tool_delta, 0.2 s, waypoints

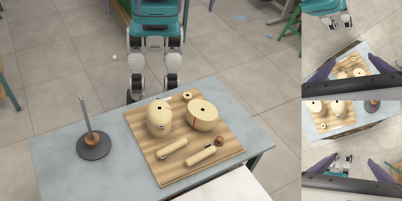R -121 649 1115, 0 100 0, -100 0 -1, 128. L 201 640 1120, 0 100 0, 100 0 1, 128. Base. Camera 1078, 0 75 66, 100 0 0

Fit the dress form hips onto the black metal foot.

R501500501500500500500 L499500500500500500500 B526500486
